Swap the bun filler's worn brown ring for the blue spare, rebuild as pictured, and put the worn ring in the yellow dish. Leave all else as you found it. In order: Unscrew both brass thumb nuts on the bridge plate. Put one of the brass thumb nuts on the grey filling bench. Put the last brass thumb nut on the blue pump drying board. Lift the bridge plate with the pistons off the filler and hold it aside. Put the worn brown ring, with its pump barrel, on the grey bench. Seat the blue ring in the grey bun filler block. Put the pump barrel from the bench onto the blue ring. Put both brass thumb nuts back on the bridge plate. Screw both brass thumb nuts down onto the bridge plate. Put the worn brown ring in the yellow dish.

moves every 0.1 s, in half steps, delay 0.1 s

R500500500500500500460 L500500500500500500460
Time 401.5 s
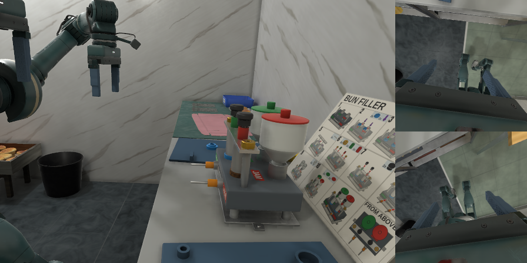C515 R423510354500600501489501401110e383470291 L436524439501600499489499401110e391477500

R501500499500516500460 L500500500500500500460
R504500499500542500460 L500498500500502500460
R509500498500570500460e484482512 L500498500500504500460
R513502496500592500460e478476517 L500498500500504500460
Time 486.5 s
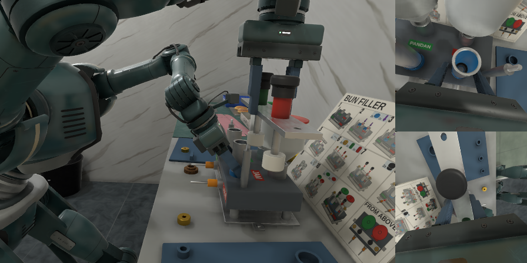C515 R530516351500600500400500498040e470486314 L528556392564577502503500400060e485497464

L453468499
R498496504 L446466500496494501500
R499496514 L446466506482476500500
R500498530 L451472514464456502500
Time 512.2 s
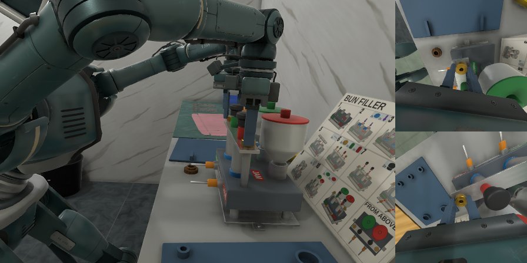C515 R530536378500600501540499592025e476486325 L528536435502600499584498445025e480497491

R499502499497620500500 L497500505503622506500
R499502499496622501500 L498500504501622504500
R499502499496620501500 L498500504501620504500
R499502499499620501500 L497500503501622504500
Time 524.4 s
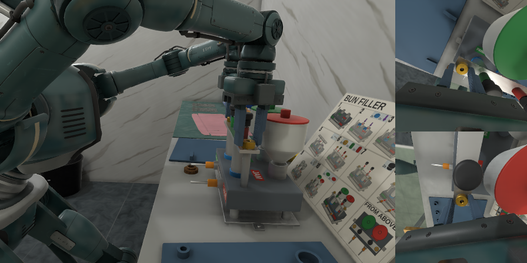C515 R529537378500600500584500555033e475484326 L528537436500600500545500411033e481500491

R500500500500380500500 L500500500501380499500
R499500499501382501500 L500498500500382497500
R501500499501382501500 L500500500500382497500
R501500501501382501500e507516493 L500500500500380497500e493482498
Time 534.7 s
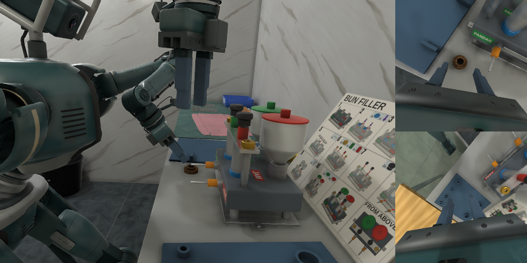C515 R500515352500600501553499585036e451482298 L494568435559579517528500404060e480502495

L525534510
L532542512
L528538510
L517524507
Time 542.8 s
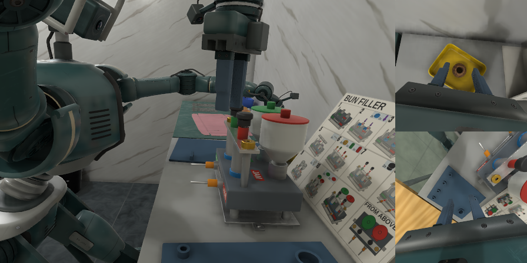C515 R515515352500600501553499585036e466482299 L594558484561579492488500401053e489515511

L474400504
L473408503500498500500
L477420502
L483442502
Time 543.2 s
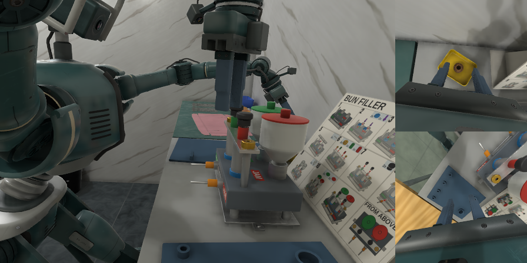C515 R515515352500600501553499585036e466482299 L588537485561579493488500401053e485507513

L490466501
L496486501
hold
hold
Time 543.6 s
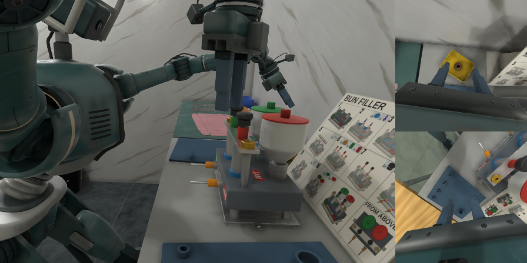C515 R515515352500600501553499585036e466482299 L586530485561579493488500401053e485505513

hold
hold
hold
hold
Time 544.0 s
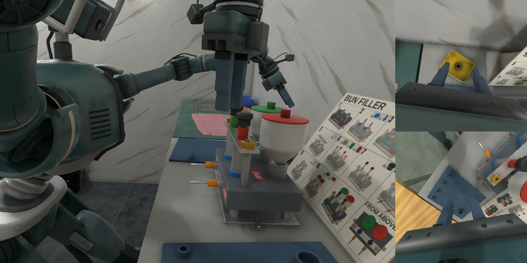C515 R515515352500600501553499585036e466482299 L586531485561579493488500401053e485506513

hold
hold
hold
hold
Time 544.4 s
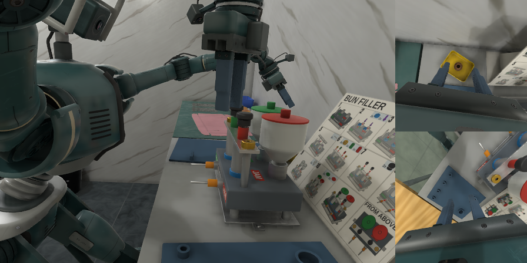C515 R515515352500600501553499585036e466482299 L587531485561579493488500401053e485506513

done
